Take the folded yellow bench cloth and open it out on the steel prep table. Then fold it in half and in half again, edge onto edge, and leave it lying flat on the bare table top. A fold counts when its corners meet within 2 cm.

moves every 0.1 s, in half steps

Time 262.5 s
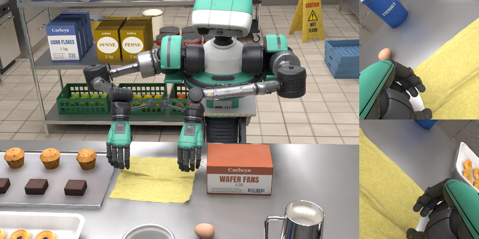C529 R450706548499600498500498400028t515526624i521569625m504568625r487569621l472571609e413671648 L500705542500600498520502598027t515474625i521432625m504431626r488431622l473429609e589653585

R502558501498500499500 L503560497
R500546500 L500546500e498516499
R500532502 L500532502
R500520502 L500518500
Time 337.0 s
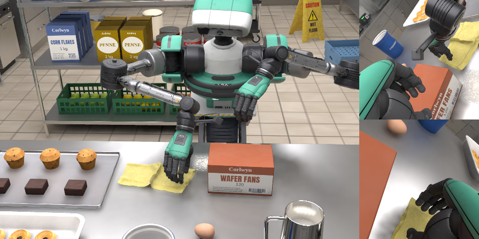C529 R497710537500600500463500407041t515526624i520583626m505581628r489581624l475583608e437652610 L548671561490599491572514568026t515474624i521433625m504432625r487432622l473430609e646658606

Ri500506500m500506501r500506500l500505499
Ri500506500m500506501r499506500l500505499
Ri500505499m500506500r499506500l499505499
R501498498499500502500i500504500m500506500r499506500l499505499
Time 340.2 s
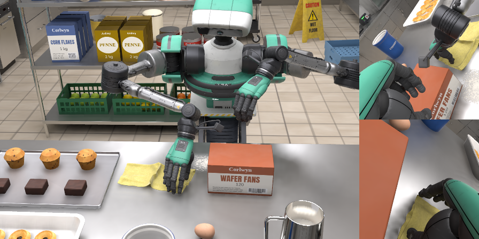C529 R497716537499600497463497407065t515526624i521603625m504610625r488610621l472604603e437654609 L548671561490599491572514568026t515474624i521433625m504432625r487432622l473430609e646658606

R500500500
Ri500502499
R500500500i500503499
Ri500503499
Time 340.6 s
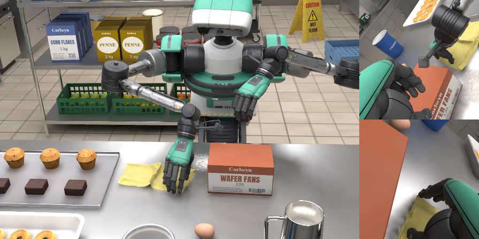C529 R497716537499600497463497407065t515526624i521602626m504610625r488610621l472606601e438654609 L548671561490599491572514568026t515474624i521433625m504432625r487432622l473430609e646658606

hold
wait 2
R500502500502500500500
hold
hold
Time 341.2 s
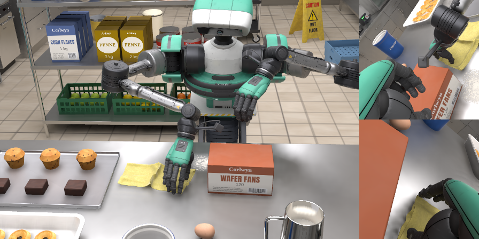C529 R497716537499600498463498407065t515526624i521602626m504610625r488610621l472606601e438654609 L548671561490599491572514568026t515474624i521433625m504432625r487432622l473430609e646658606

Rm500494501
Ri501502499m499494501
Rm499494501
Rm499494500
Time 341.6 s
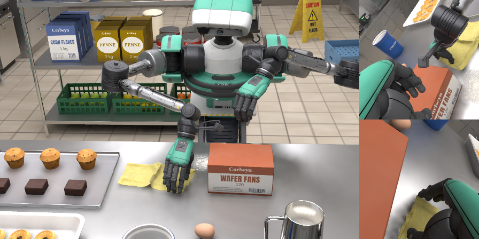C529 R497716537499600498463498407061t515526624i521600626m504604626r488610621l472606601e438654609 L548671561490599491572514568026t515474624i521433625m504432625r487432622l473430609e646658606

Ri501503499m500494500
Ri500503499m500494500
Rm500494500
Rm500494500
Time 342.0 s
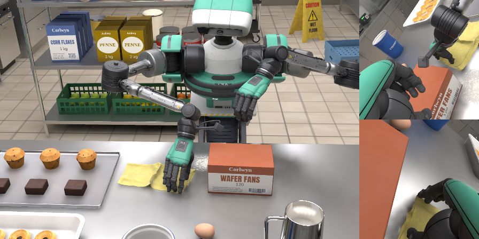C529 R497716537499600498463498407057t515526624i521600626m504597626r488610621l472606601e438654609 L548671561490599491572514568026t515474624i521433625m504432625r487432622l473430609e646658606

Rm500494500
Rm500494500
Rm500494500
Rm500494499
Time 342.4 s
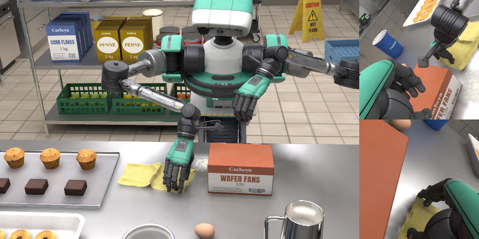C529 R497716537499600498463498407053t515526624i521600626m504589626r488610621l472606601e438654609 L548671561490599491572514568026t515474624i521433625m504432625r487432622l473430609e646658606

Rm500495499
R500502500502500500500
R500502500503500497500
hold
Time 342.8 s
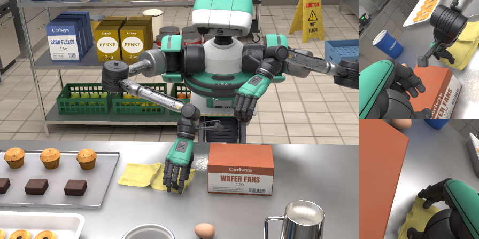C529 R497716537500600500463500407051t514527624i521600626m504585625r488610621l472606601e438654609 L548671561490599491572514568026t515474624i521433625m504432625r487432622l473430609e646658606

hold
Rm500497500
hold
Ri501501500m500497501
Rm500498501
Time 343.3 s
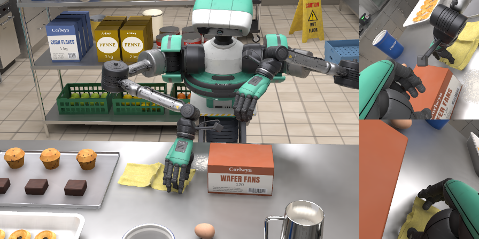C529 R497716537500600500463500407050t514527624i521600626m504582625r488610621l472606601e438654609 L548671561490599491572514568026t515474624i521433625m504432625r487432622l473430609e646658606

hold
hold
Ri500499500
hold
Ri500498501
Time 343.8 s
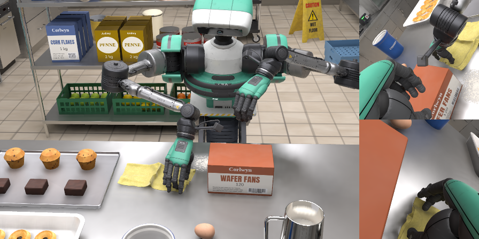C529 R497716537500600500463500407049t514526624i522599626m504581626r488610621l472606601e438654609 L548671561490599491572514568026t515474624i521433625m504432625r487432622l473430609e646658606

Ri500496501
hold
Ri500502500
Ri500503500
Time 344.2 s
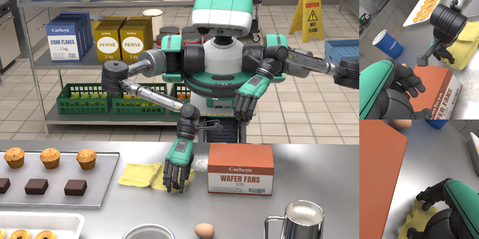C529 R497716537500600500463500407047t514526624i522595627m504581626r488610621l472606601e438654609 L548671561490599491572514568026t515474624i521433625m504432625r487432622l473430609e646658606

R500500500i500503500
R500494500i500502500
R500486500i500501500
R500476500i500502499
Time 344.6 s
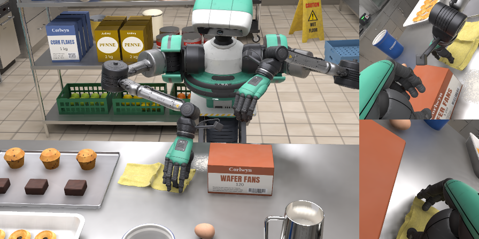C529 R497714537500600500463500407048t515526624i522598627m504581626r488610621l472606601e437654609 L548671561490599491572514568026t515474624i521433625m504432625r487432622l473430609e646658606

R500474500i500501500
R500482500i499500500
Ri500497501
Ri500499500
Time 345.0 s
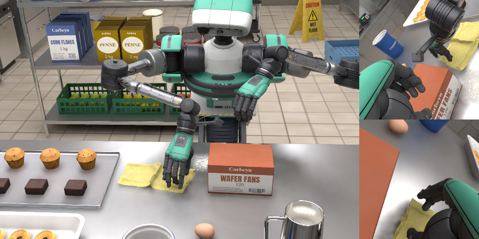C529 R497711537500600500463500407048t515526624i522597627m504581626r488610621l472606601e437652610 L548671561490599491572514568026t515474624i521433625m504432625r487432622l473430609e646658606

Ri500501500
Rt500493501i499507498m500498500r500496501l500498501
R501496494495500503500t500491500i499502498m500496499r500491501l501494503
R498492484485500506500i499495498r500486501l501491505
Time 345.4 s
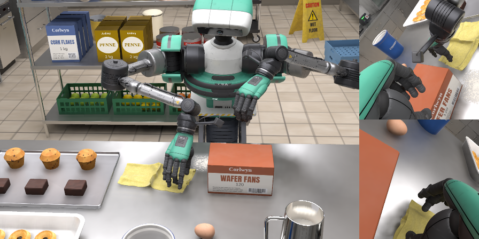C529 R497711535499600497463497407054t515520624i521598626m504578625r488603622l472602603e438652609 L548671561490599491572514568026t515474624i521433625m504432625r487432622l473430609e646658606

R501490479479500507500i500490499m500498500r500488500
R504492484478500510500i500490499r500489500
R507496488482500509500i500488500r500489500l500493503
R507500488485500506500i500487500r500488500l500490503
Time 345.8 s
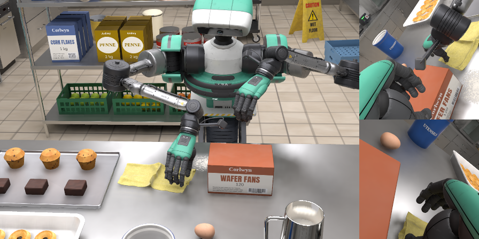C529 R498710531493598483463481409049t515517624i521584625m504577626r488588622l472594608e439653608 L548671561490599491572514568026t515474624i521433625m504432625r487432622l473430609e646658606

R504504491490500502500t501502500i500499500m500499499r500487500l500485502
R501508496t500497500i501500500m501500500r500495500l500489501
R500510500498500500500t500497500i501500500r500498500l500498500
R500510500t500502500i500495500m500499500r500498500l500498500
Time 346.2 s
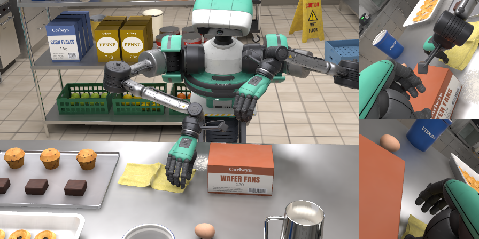C529 R498711530492597479464478410049t515515624i522581625m505577625r488580622l473583609e440654607 L548671561490599491572514568026t515474624i521433625m504432625r487432622l473430609e646658606

Rt501508500i499493500m500498500
Rt500500501i499499500m499500500r500499500l500499500
Rt500498500i500499500m500501500r500499500l500499500
hold
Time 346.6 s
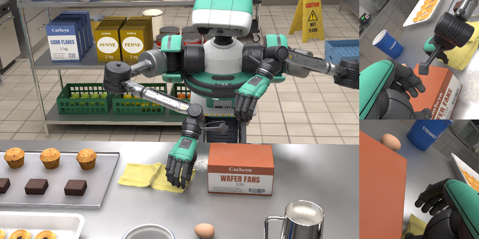C529 R498712530492597479464478410045t515517625i521578625m504577625r488578622l473580609e440654607 L548671561490599491572514568026t515474624i521433625m504432625r487432622l473430609e646658606

hold
R500504502i500499500
R500510502
R500512502
